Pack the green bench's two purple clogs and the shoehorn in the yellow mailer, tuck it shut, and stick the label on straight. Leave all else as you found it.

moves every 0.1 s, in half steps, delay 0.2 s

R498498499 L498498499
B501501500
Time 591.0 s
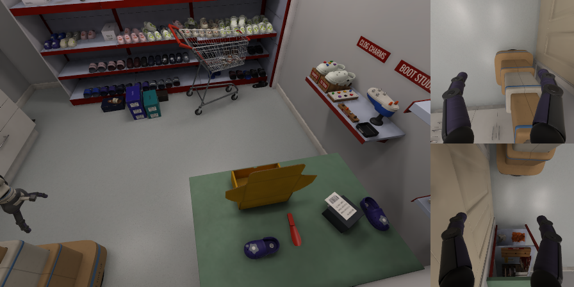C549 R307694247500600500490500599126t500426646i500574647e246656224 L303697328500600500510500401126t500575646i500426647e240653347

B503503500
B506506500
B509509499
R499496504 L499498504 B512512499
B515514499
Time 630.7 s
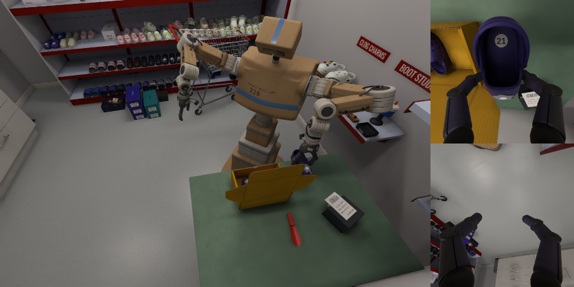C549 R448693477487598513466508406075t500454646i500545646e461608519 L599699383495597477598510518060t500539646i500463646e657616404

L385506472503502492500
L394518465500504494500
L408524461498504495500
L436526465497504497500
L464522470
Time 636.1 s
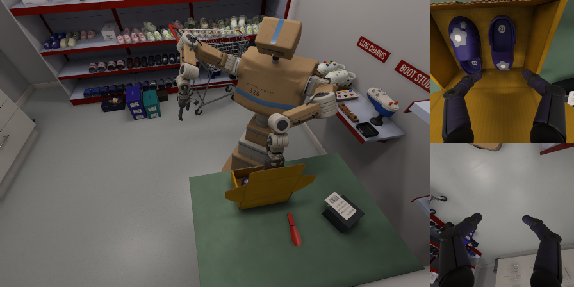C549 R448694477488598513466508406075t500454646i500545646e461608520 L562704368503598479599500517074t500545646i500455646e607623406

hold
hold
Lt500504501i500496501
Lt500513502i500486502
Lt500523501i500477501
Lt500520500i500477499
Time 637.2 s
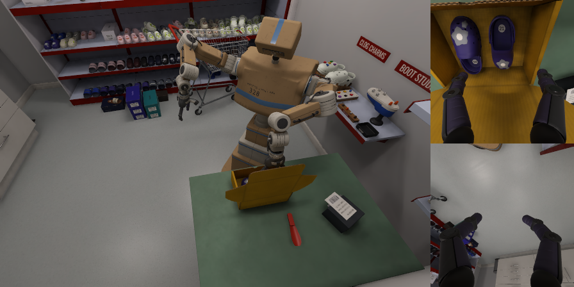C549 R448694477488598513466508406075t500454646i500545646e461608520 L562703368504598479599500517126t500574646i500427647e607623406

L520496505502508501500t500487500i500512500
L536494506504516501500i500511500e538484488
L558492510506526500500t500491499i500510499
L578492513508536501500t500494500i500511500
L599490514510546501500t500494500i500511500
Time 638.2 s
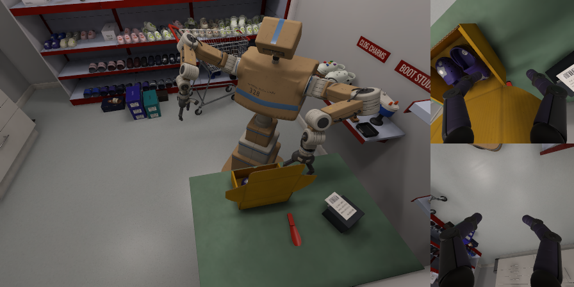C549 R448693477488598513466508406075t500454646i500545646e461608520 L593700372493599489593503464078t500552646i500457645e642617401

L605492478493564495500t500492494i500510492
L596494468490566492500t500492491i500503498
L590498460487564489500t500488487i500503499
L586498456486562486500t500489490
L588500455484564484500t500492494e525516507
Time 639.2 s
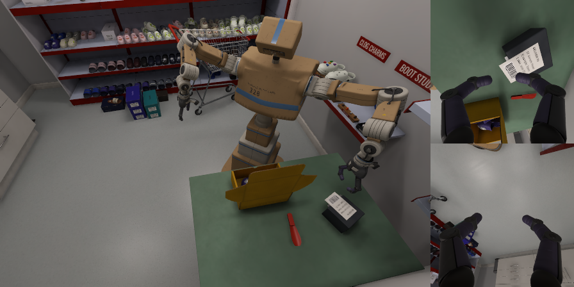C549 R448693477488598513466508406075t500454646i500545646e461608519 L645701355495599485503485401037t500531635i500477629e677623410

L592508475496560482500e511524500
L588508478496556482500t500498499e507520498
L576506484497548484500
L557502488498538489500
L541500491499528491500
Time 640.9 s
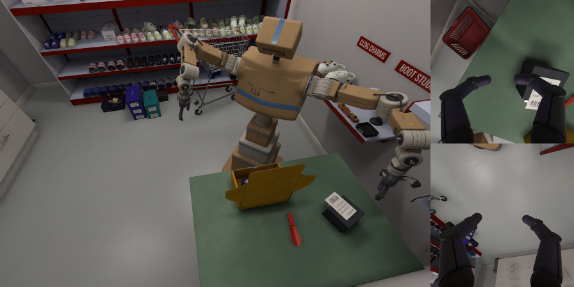C549 R448693477487598513466508406075t500454646i500545646e461608519 L678705346503598482434488426037t500527630i500474631e682631411

hold
B500501498
B499502492
B496505482
B494509471
B492513460
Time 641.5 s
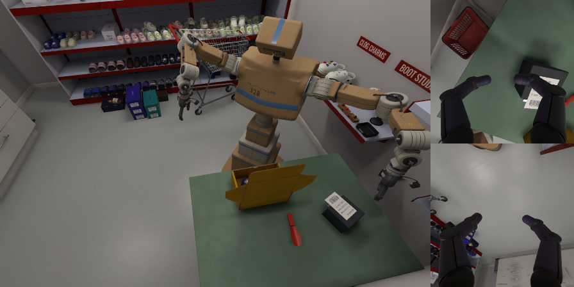C549 R448693478488598513465508407075t500454646i500545646e461608520 L676705345502598482433488427037t500527630i500474631e682631410

B490516449
B488519441
B487521433
B486522428
B486524423
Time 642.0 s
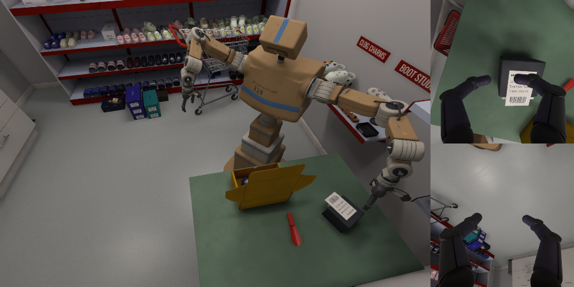C549 R453693500490598515451508413075t500454646i500545646e473608539 L658705332500598482422488438037t500527630i500474631e674631396

B485526419
B485526420
B484526419
B485524422
B486523426
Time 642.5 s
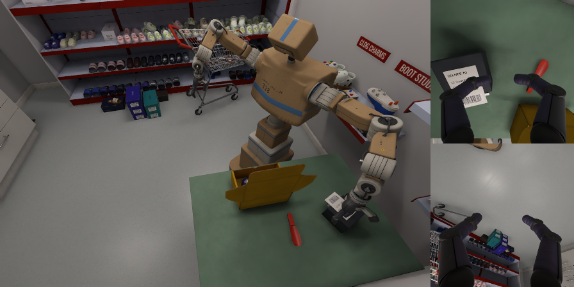C549 R471693535494598517429508430075t500454646i500545646e500608567 L620705317495598483408488462037t500527630i500474631e653631373

B487522432
B488520438
B490517446
B492513456
B494510467
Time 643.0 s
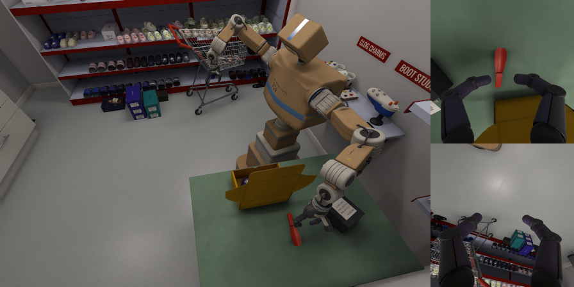C549 R495693562499598518413508451075t500454646i500545646e532608586 L583705313490598485402488487037t500527630i500474631e629631359

B496507478
B498503489
hold
hold
hold
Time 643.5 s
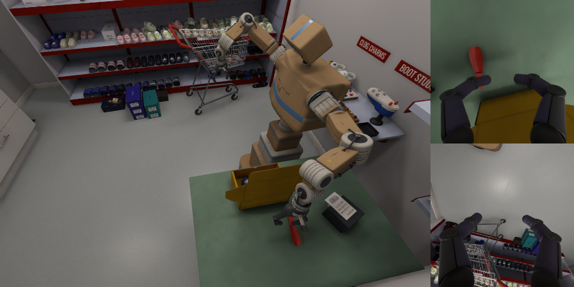C549 R507693571501598518408508461075t500454646i500545646e546608591 L567705314489598486401488498037t500527630i500474631e618631355

hold
L515512512505500498500
L529530521510500495500
L543546528513500492500
L550554532516502491500
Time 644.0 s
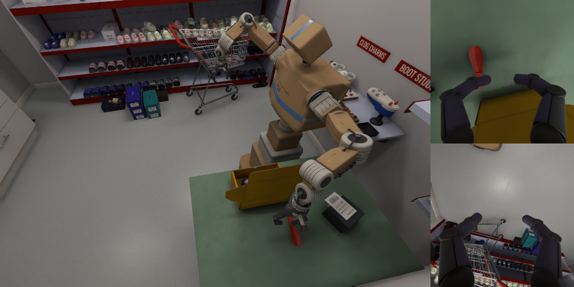C549 R507693571501598518408508461075t500454646i500545646e546608591 L568706315489599487401489498037t500527630i500474631e618632354

L551558535519502490500
L549556534518500491500
L543546530515500493500
L531532521511500493500
L516516514
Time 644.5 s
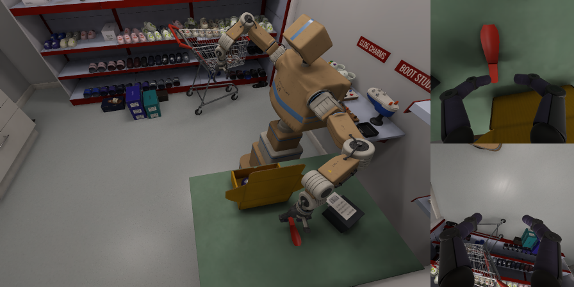C549 R507693571501598518408508461075t500454646i500545646e546608591 L580721323497600502400497498037t500527630i500474631e623638353

L506502506
hold
hold
L504516501502502501500
L506536502e492520497
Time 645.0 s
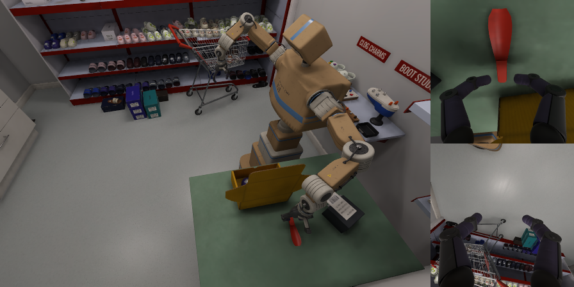C549 R507693571501598518408508461075t500454646i500545646e546608591 L584726326500600507400500498037t500527630i500474631e624640352

L506544502500502500500e495526496
L505542504e495522496
L502532505e491516501
L502520505
L503508503
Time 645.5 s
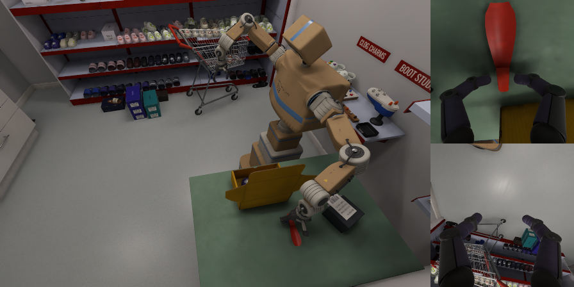C549 R507693571501598518408508461075t500454646i500545646e546608591 L584735326500600507400500499037t500527630i500474631e623645352

L501500503
hold
Lt500494501i500505501
Lt500488501i500511501
Li500511500
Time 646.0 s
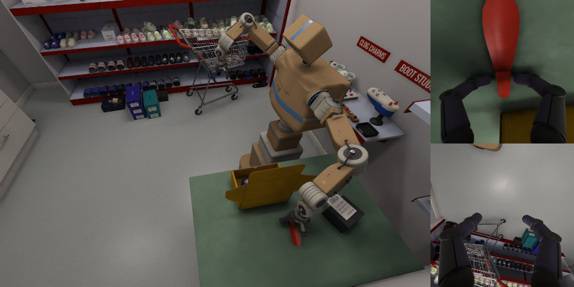C549 R507693571501598518408508461075t500454646i500545646e546608591 L585738326500600507400500499036t500527630i500474630e623646352

Lt500492500i500510500
Lt500505499i500502499
Lt500502497i500506496
Lt500498496i500510494
Lt500495497
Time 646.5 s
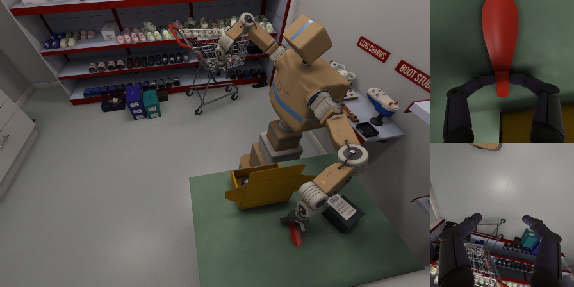C549 R507693571501598518408508461075t500454646i500545646e546608591 L584738326500600507400500499021t500520630i500482630e623646352

Lt500492498i500510497
hold
hold
Li500511495
hold
L501496503
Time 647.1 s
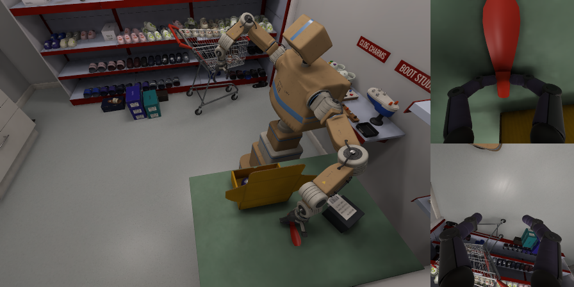C549 R507693571501598518408508461075t500454646i500545646e546608591 L584738326500600507400500499018t500519629i500484630e623646352

L501482503
L500464500499498502500
L489440494498492506500
L476424489499486508500
L456408480499474515500
L437402474501466522500
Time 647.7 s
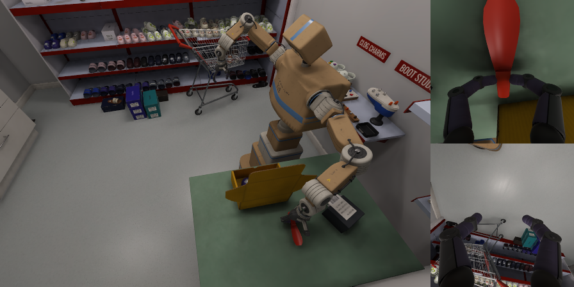C549 R507693571501598518408508461075t500454646i500545646e546608591 L583729325497600507400497495018t500519629i500484630e625645352

L429398473501462526500
L426396474501462528500
L430396477501466528500
L431392480503468527500
L433388487501472526500
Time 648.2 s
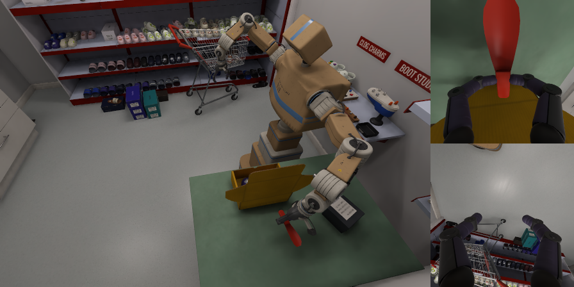C549 R507693571501598518408508461075t500454646i500545646e546608591 L565704317474597503409477465018t500519629i500484630e619637353

L436386494500478525500
L443382505496484524500
L447382513495488521500
L451380525493490519500
L453382537492492516500
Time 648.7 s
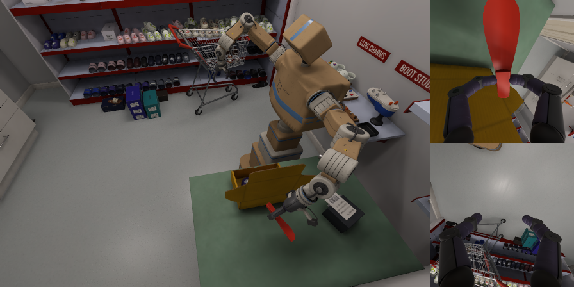C549 R507693571501598518408508461075t500454646i500545646e546608591 L547675315453588496426458448018t500519629i500484630e612624358

L456386552489492513500
L458392566490490511500
L459404579493488508500
L457416593496484505500
L456434607501476503500
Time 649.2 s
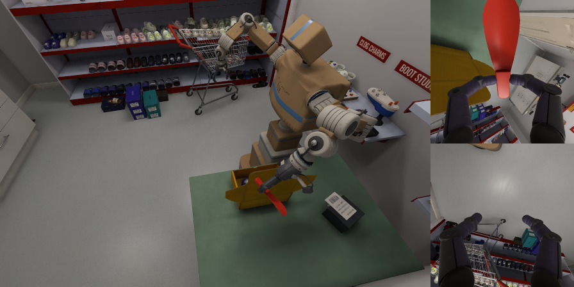C549 R507693571501598518408508461075t500454646i500545646e546608591 L535645326444581485436445446018t500519629i500484630e613612363

L459452617506470502500
L464476625511464500500
L473502626514462496500
L488540612515460488500
L507572596517462483500e461478546
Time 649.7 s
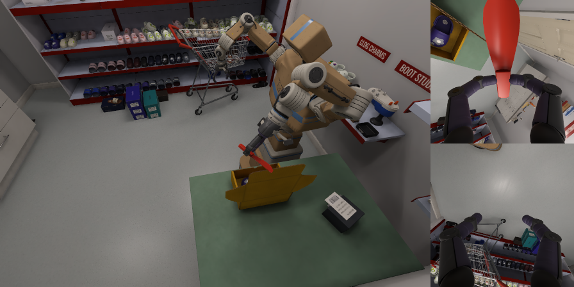C549 R507693571501598518408508461075t500454646i500545646e546608591 L524633355449581473453447430018t500519629i500484630e609598375

L524598566517466481500e472492524
L537612539517470481500e482506504
L545620518519472481500e483524483
L544618507521474482500e480540467
L541618498522472485500e481550457
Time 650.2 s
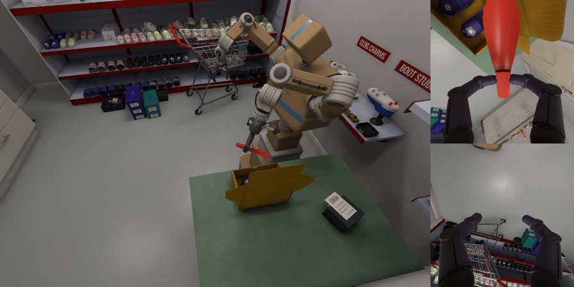C549 R507694571501598518408508461075t500454646i500545646e546608591 L528657374471591472471463412018t500519629i500484630e601594384

L541620493526468488500e485558452
L540620489527466490500e489570447
L537618485526464492500
L532612482524464492500
L529600478520468492500
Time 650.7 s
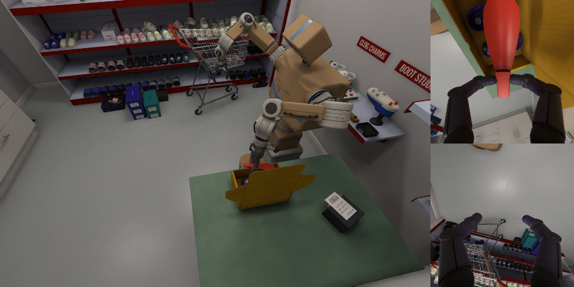C549 R507694571501598518408508461075t500454646i500545646e546608591 L538689373488598487495486401018t500519629i500484630e598607372

L523576478514478496500
L515548482509486499500e501546479
L508522488
L503506497
L501498503
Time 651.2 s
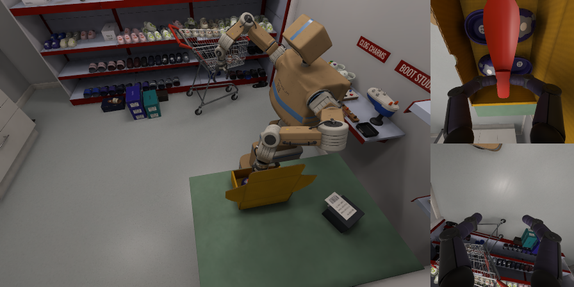C549 R507693571501598518408508461075t500454646i500545646e546608591 L544711368495600499517500401018t500519629i500484630e599623363

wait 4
L504496501
hold
L502496501
L502496501
hold
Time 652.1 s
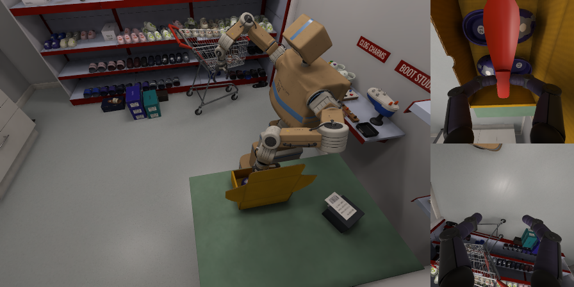C549 R507693571501598518408508461075t500454646i500545646e546608591 L544711367494600499516500401018t500519629i500484630e599625362

L502508501
L502526501
L504538501e489530496
L502536501e489530496
L502530501t500497499i500506497
L502522501t500500501i500501500
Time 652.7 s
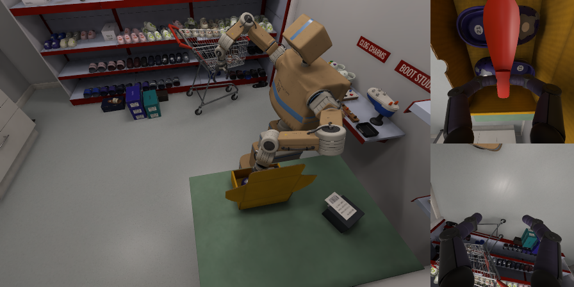C549 R507693571501598518408508461075t500454646i500545646e546608591 L544717367495600499516500401018t500519629i500484630e598628362

L504514501t500502500i500498500
Lt500504500i500496500
Lt500506501i500493500
Lt500505500i500493500
Lt500501499i500496500
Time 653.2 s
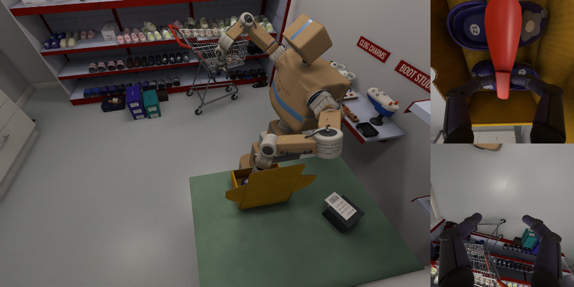C549 R507693571501598518408508461075t500454646i500545646e546608591 L544722367495600499516500401025t500523630i500481630e598631361

Lt500499499
Lt500499500
L501488503
L501472503
L503452503
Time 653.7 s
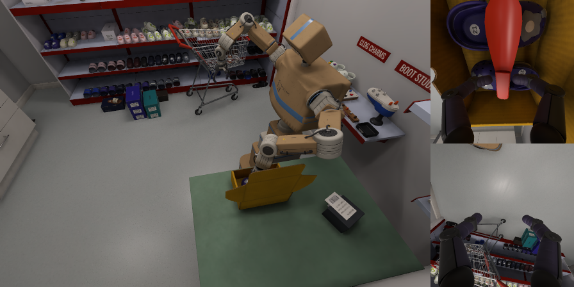C549 R507693571501598518408508461075t500454646i500545646e546608591 L544722367495600499516500401032t500525630i500476630e598631361

L504436501
L504424514
L506418536
L508426560501500503500e504450518
L512450581502502505500e502458518
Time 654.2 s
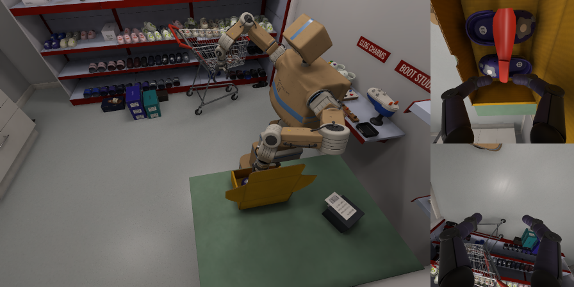C549 R507693571501598518408508461075t500454646i500545646e546608591 L544707369494600499517500401032t500525630i500476630e600626361

L514474579e498476512
L512486563503500503500e493490508
L507494541504498501500
L504498518504498501500
hold
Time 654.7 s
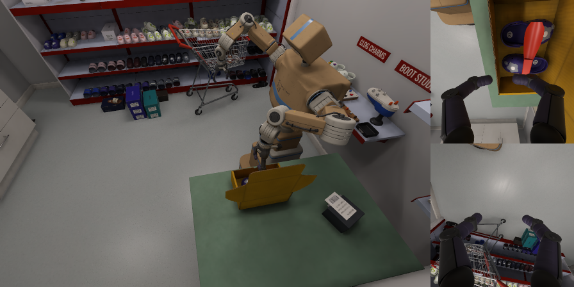C549 R507693571501598518408508461075t500454646i500545646e546608591 L546698387490600500516502401032t500525630i500476630e601618364

hold
hold
Lt500501502i500498502
Lt500510510i500488511
Lt500527516i500470517
Lt500541513i500462513
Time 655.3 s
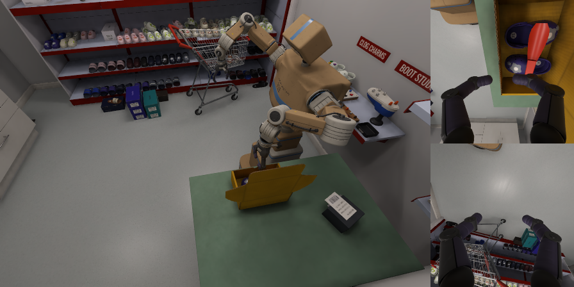C549 R507693571501598518408508461075t500454646i500545646e546608591 L547698388490599501517503401033t500525630i500476631e601618364

Lt500537505i500468505
Li500479500
Li500489499
hold
hold
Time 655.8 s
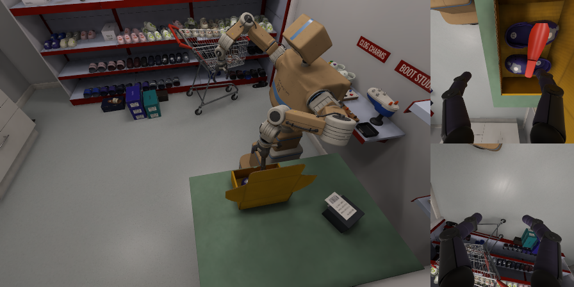C549 R507693571501598518408508461075t500454646i500545646e546608591 L547698388490599501517503401125t500572647i500431647e601618364

B500499501
B502497506
B504495513
B506492521
B508489528
